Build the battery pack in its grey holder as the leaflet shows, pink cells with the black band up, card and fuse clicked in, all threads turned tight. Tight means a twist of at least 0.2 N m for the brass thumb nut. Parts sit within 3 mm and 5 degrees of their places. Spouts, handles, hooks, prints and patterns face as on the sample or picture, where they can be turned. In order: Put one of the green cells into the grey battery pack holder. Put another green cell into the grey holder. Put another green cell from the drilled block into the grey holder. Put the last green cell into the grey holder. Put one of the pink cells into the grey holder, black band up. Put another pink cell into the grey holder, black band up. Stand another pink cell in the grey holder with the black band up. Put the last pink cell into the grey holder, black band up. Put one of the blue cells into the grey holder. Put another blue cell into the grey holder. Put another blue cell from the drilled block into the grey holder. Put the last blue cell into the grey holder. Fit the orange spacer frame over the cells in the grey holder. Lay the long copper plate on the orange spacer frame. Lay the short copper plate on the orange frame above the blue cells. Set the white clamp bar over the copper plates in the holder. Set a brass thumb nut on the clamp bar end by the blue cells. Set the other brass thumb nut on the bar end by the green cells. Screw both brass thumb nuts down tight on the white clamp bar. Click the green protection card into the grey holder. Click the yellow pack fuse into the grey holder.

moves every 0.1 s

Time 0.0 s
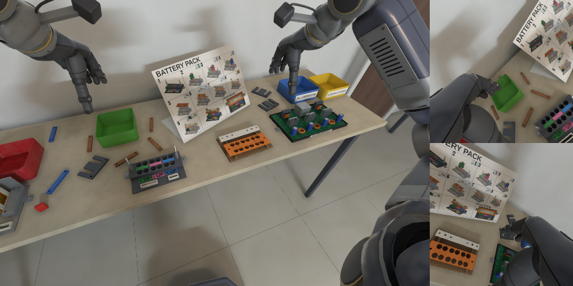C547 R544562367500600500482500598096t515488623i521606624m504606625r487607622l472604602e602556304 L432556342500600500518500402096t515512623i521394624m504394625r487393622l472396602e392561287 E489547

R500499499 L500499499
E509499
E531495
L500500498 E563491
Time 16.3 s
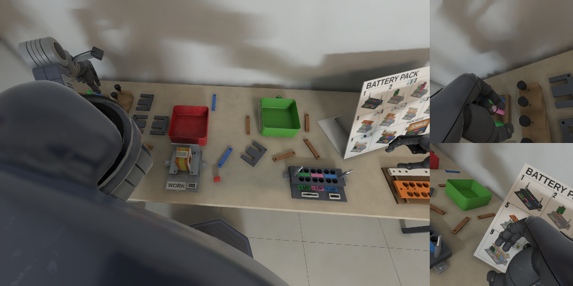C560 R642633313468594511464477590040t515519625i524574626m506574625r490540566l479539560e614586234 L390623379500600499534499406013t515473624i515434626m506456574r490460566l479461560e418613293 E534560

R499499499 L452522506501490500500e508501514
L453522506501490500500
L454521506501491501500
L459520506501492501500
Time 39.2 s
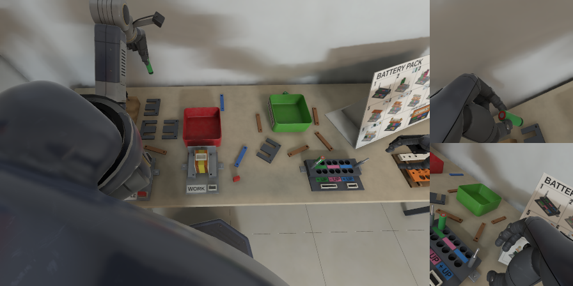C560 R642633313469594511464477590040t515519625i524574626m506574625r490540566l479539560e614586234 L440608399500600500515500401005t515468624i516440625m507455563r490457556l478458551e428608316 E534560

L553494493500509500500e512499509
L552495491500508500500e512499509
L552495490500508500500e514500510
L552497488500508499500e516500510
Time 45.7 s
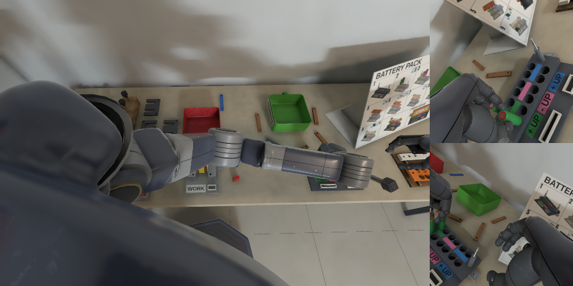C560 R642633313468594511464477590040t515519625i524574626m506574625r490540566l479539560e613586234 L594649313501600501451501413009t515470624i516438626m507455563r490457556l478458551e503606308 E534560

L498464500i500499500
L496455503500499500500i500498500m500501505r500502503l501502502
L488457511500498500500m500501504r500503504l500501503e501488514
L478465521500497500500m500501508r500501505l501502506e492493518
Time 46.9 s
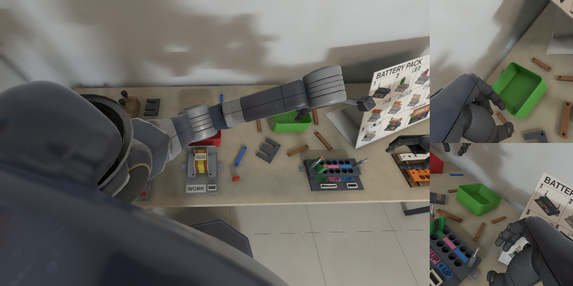C560 R642633313468594512464477590040t515519625i524574626m506574625r490540566l479539560e613586234 L563615346501600501467501406011t515472624i516435626m506457573r490459564l478460559e485603325 E534560

L463484536500495501500
L462484535500494500500
L461485534500494500500e477496510
L460485533501495500500e476495510
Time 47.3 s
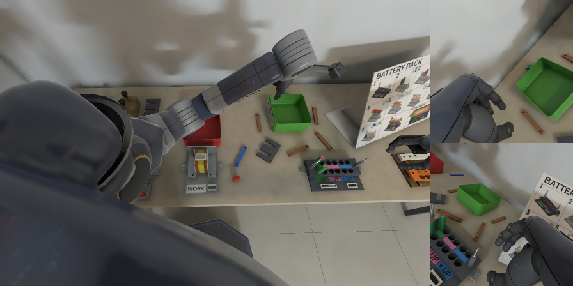C560 R642633312468594512464477590040t515519625i524574626m506574625r490540566l479539560e613586233 L547609362500600500475501403011t515472624i516435626m506457574r490459566l478460559e475602330 E534560

L459486532501494500500e477496508
L458488530500494500500
L456489529500494500500
L455489528500494500500
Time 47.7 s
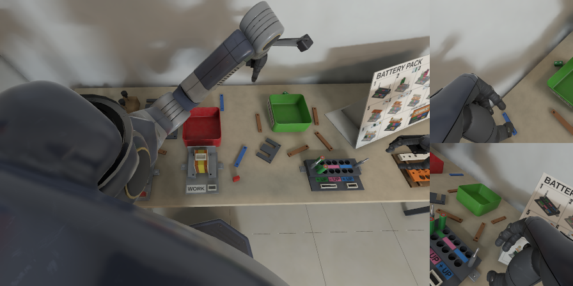C560 R642633312468594511464477590040t515519625i524574626m506574625r490540566l479539560e614586233 L528603376501600501484501401011t515472624i516435626m506457574r490459566l478460559e465601332 E534560

L455490527500494500500
L454492526500493501500e477496503
L452493524500493501500e476496502
L451494522500494500500e477498499
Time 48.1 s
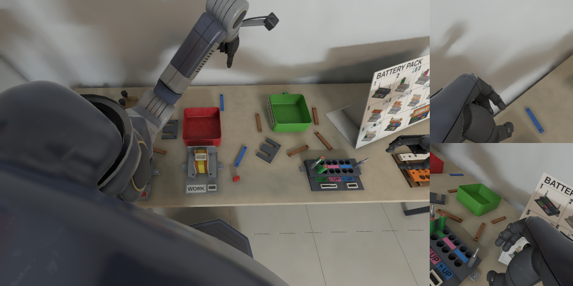C560 R642633312468594511464477590040t515519625i524574626m506574625r490540566l479539560e614586233 L508599387500600501493501400011t515472624i516435626m506457574r490459566l478460559e455600333 E534560

L450495519500493500500e478500497
L450497517500493500500t500501500i499499499e479500496
L449498516500493500500e479501494
L449500514500493500500e480501493
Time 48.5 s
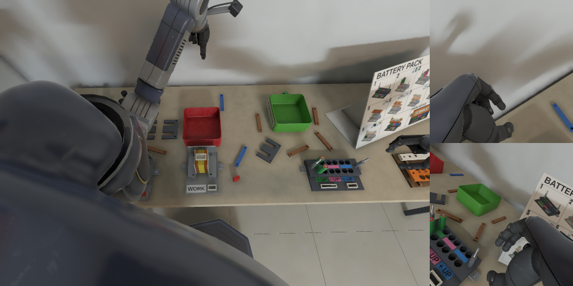C560 R642632312468594511464477590040t515519625i524574626m506574625r490540566l479539560e614586233 L486598396500600500504500400012t515472624i515434625m506456574r490459566l478460559e445600331 E534560

L448501511501493500500t500501500i500499500e480502492
L447502509501493500500
L447504507500493501500
L447505505500494501500
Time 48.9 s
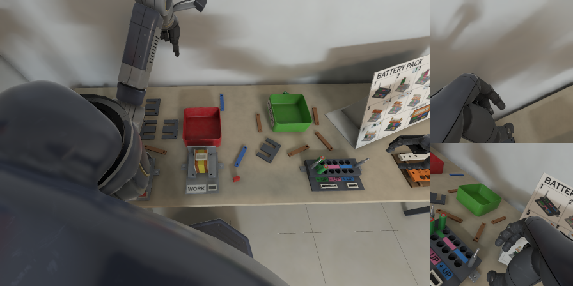C560 R642632312468594511464477590040t515519625i524574626m506574625r490540566l479539560e614586233 L463599401500600500514500401013t515473624i515434625m506456574r490459566l478460559e437602326 E534560

L447507503500494500500
L448508501500493500500
L448509499500493500500e484503486
L448510497500493500500e484503485
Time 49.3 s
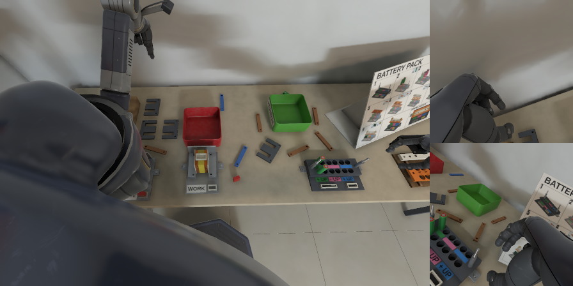C560 R642632312468594511464477590040t515519625i524574626m506574625r490540566l479539560e614586233 L443602402500600500523500403013t515473624i515434625m506456574r490459566l478460559e429604321 E534560

L448511494500493500500e486505485
L449512493500494501500e488505485
L449513492500494501500
L450513490501494500500
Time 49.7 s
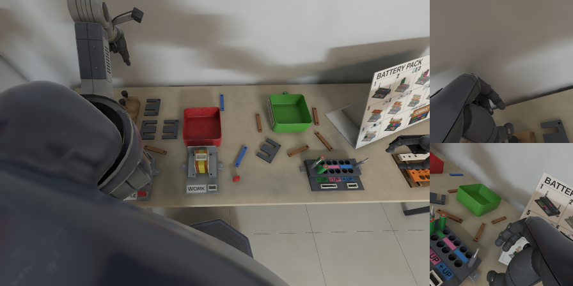C560 R642633313468594511464477590040t515519625i524574626m506574625r490540566l479539560e614586234 L417609400500600500534500406013t515473624i515434625m506456574r490459566l478460559e424606314 E534560

L451515488500494500500
L451515487500494500500
L451516486500494501500
L451517485500494501500
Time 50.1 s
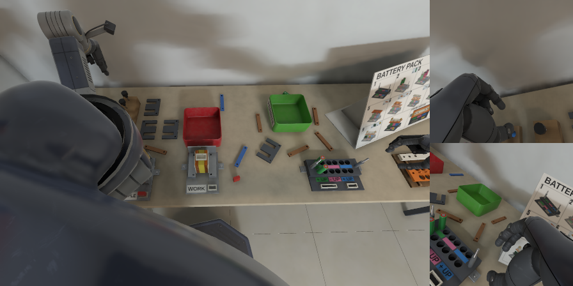C560 R642633313468594511464477590040t515519625i524574626m506574625r490540566l479539560e614586234 L396616395500600500542500409013t515473624i515434625m506456574r490459566l478460559e420608308 E534560

L452517484500494500500
L453517484500494500500e490499488
L453517484500494500500
L452517484500494500500
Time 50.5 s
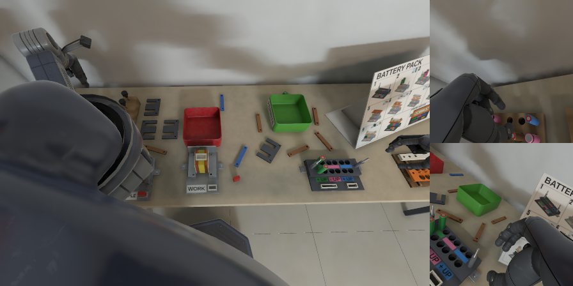C560 R642633313469594511464477590040t515519625i524574626m506574625r490540566l479539560e614586234 L377623389500600499549499413013t515473624i515434625m506456574r490459566l478460559e416607303 E534560

L455519485501495501500
L461523487501496501500
L475530490500497501500
L488535494500498501500
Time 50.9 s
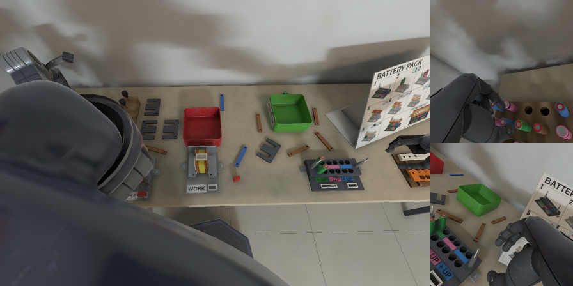C560 R642632313469594511464477590040t515519625i524574626m506574625r490540566l479539560e614586234 L358635383500600500555500417013t515473624i515434625m506456574r490459566l478460559e414607301 E534560

L496531497
L499520499
L501509499
hold
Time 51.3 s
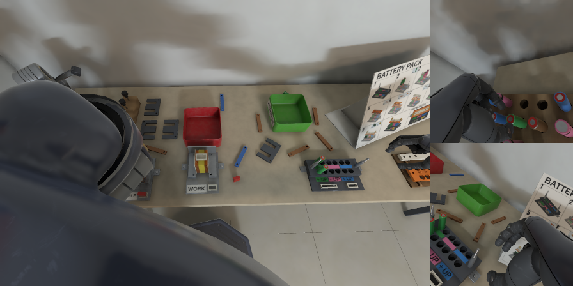C560 R642633313469594511464477590040t515519625i524574626m506574625r490540566l479539560e614586234 L357645383500600500556500417013t515473624i515434625m506456574r490459566l478460559e416609300 E534560

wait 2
L500499499
hold
L501499499
L502499498
hold
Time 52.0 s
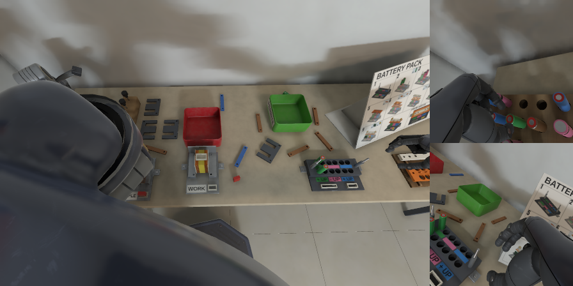C560 R642633313469594511464477590040t515519625i524574626m506574625r490540566l479539560e614586234 L357645383500600500556500417013t515473624i515434625m506456574r490459566l478460559e417609300 E534560

hold
hold
L499506498
L499512498500500499500t500496500i500503500
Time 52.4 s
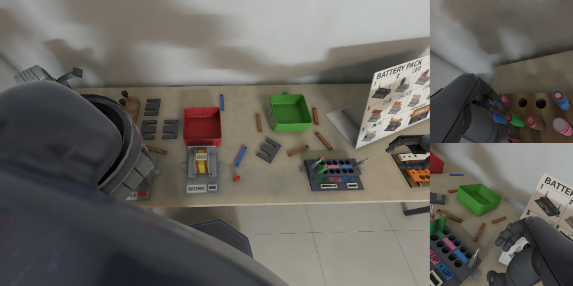C560 R642633313469594511464477590040t515519625i524574626m506574625r490540566l479539560e614586234 L357647382500600500556500417013t515473624i515434625m506456574r490459566l478460559e417609300 E534560

L500513498t500495500
L500510498i500504500
L500506498t500496500i500504500
Lt500496500i500504500
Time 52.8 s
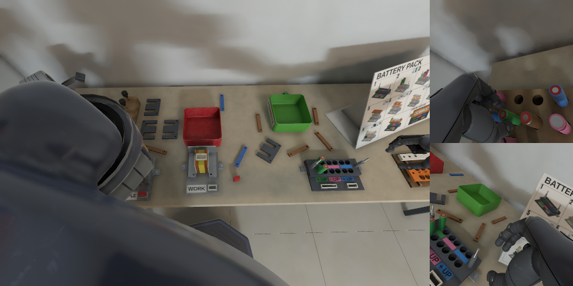C560 R642633313469594511464477590040t515519625i524574626m506574625r490540566l479539560e614586234 L357651382501600500556500417007t515469624i515438625m506457574r490459566l478460559e417610299 E534560

Lt500501500i500502500
Lt500496499i500504499m500500499
L500500499t501490497i501509497m500500497r500500497l501500498
Lt501485495i502513495
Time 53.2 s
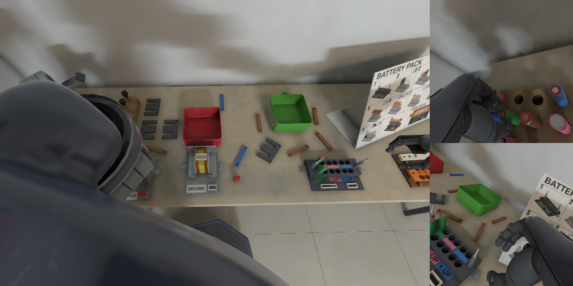C560 R642633313469594511464477590040t515519625i524574626m506574625r490540566l479539560e614586234 L357651382500600500556500417005t515468624i515439625m506456573r490459564l479460559e418610299 E534560

Lm500500497l501499497
L500499499t501486496i502513496m500500497r500500497
Lm500500497l501500498
Lm500500497r500500497l500500498
L500497499m500500497r500500497l500500498
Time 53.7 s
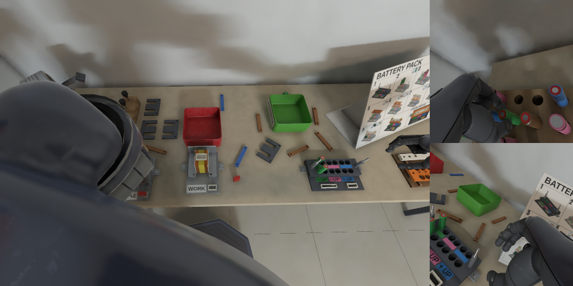C560 R642633313469594511464477590040t515519625i524574626m506574625r490540566l479539560e614586234 L357651382500600500556500417004t515467624i515439625m506456569r490460561l479460555e417610299 E534560

L500489499
L500478499m500500497r500499497l500499498
L500464499e491492501
L501454499m500500497l500499498e488489503
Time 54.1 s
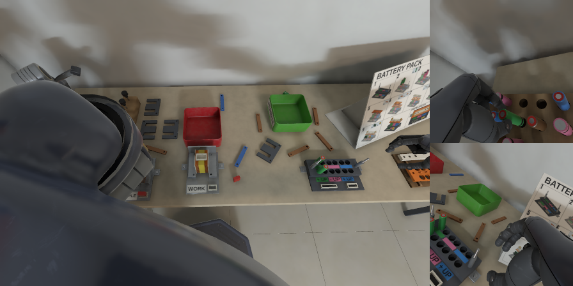C560 R642633313469594511464477590040t515519625i524574626m506574625r490540566l479539560e614586234 L357642382500600500556500417004t515467624i515439625m506456566r490459558l478459553e416608299 E534560

L505450500e489488506
L513453503m500499498r499499499l500499498
L526464508500502500500
L538476512500503500500
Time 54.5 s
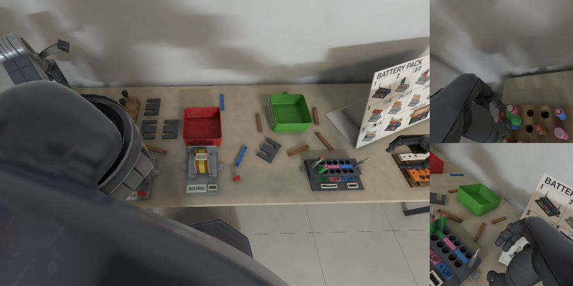C560 R642632313469594511464477590040t515519625i524574626m506574625r490540566l479539560e614586234 L363622384500600500555500417005t515467624i515439625m506455563r490458556l478458551e413605302 E534560

L546487514500504499500
L549492515500504499500
L550494515500504500500
L550495515500504500500e511503508
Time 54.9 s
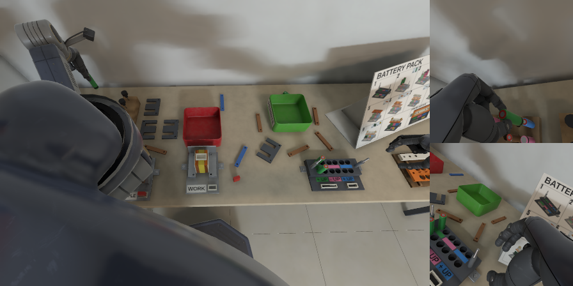C560 R642632313469594511464477590040t515519625i524574626m506574625r490540566l479539560e614586234 L382618390500600500551500414005t515467624i515439625m506455563r490458556l478458551e419608306 E534560

L550495515500504500500
L550495514500504500500
L551495513500504499500
L551495512500504499500
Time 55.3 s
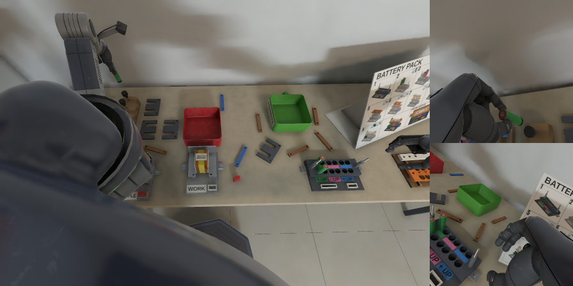C560 R642633313469594511464477590040t515519625i524574626m506574625r490540566l479539560e614586234 L407617398500600500545500411005t515467624i515439625m506455563r490458556l478458551e424609310 E534560

L551495511500504500500
L551496509500504500500
L552496507500504499500e511498512
L552496505500504499500
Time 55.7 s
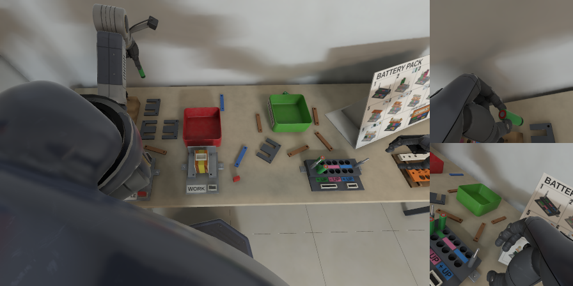C560 R642633313469594511464477590040t515519625i524574626m506574625r490540566l479539560e614586234 L430615402501600500540500408005t515467624i515439625m506455563r490458556l478458551e430609315 E534560

L552496504500504500500
L552496502500504500500
L552497500500504500500
L552497499500505500500
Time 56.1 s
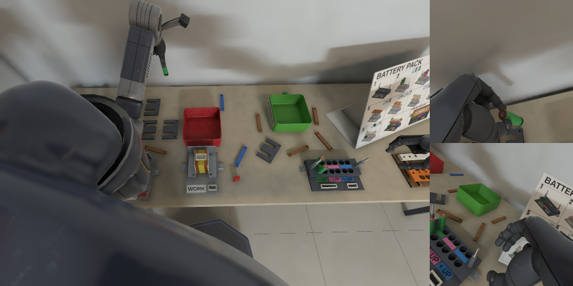C560 R642633313469594511464477590040t515519625i524574626m506574625r490540566l479539560e614586233 L453614403500600500534500406005t515467624i515439625m506455563r490458556l478458551e437608320 E534560

L552497497500505500500
L552497495500504500500e517495512
L552498493500504499500e517495511
L551499491500504499500e520496510
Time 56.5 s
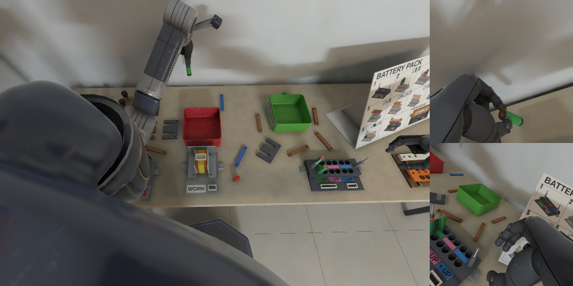C560 R642633312469594511464477590040t515519625i524574626m506574625r490540566l479539560e614586233 L473613402500600500528500404005t515467624i515439625m506455563r490458556l478458551e444607325 E534560

L551499489500505500500e522497510
L550499487500505500500e522496509
L550499485500504499500e523496508
L550500483500504499500e524496507
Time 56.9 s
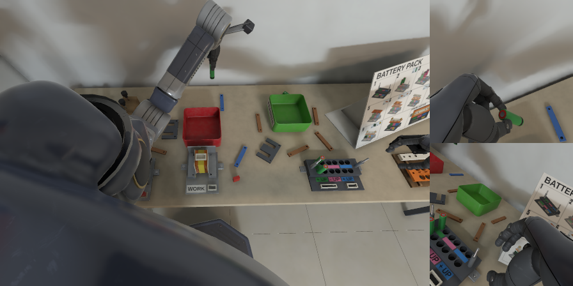C560 R642633312468594511464477590040t515519625i524574626m506574625r490540566l479539560e614586233 L499613396500600500521500402005t515467624i515439625m506455563r490458556l478458551e454605328 E534560

L549501481500504500500e525496506
L548500480500505500500e526495505
L547501478500505500500e526495503
L546501476500504500500
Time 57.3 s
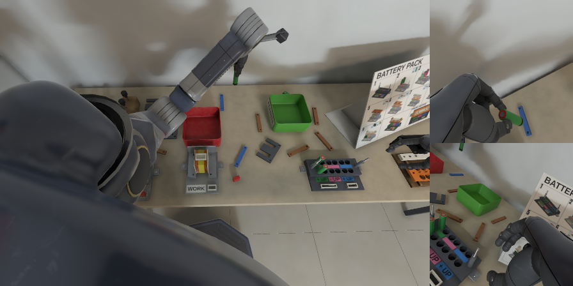C560 R642632312468594511464477590040t515519625i524574626m506574625r490540566l479539560e614586233 L521613388500600500514500401005t515467624i515439625m506455563r490458556l478458551e465603330 E534560

L545501474500504500500
L544502473500504500500
L543502472500504499500
L543502471500504499500e527493498
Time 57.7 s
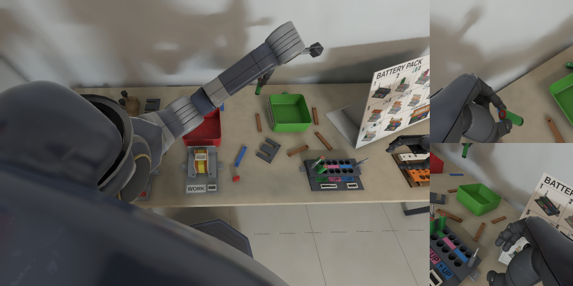C560 R642633312468594511464477590040t515519625i524574626m506574625r490540566l479539560e613586233 L541615376500600500508500400005t515467624i515439625m506455563r490458556l478458551e477602329 E534560

L542502469500504500500
L540503468500504500500
L539503466500504499500
L538503465500504499500
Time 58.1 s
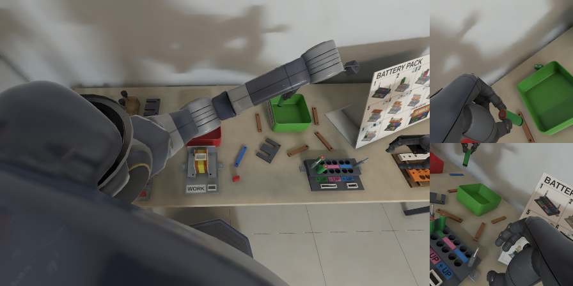C560 R642633312468594511464477590040t515519625i524574626m506574625r490540566l479539560e613586233 L560616362500600500502500400005t515467624i515439625m506455563r490458556l478458551e490599326 E534560

L538503464500504500500
L537503464500504500500e529489489
L536503463500504499500
L535503463500504499500
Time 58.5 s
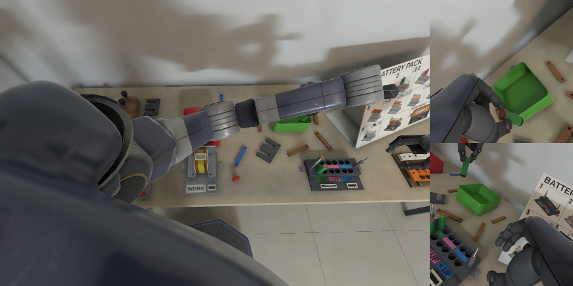C560 R642633312468594511464477590040t515519625i524574626m506574625r490540566l479539560e613586233 L577618346500600500496500400005t515467624i515439625m506455563r490458556l478458551e502596321 E534560

L536504463500504500500
L536504463500504500500
L534507464500503499500
L531511467500503499500
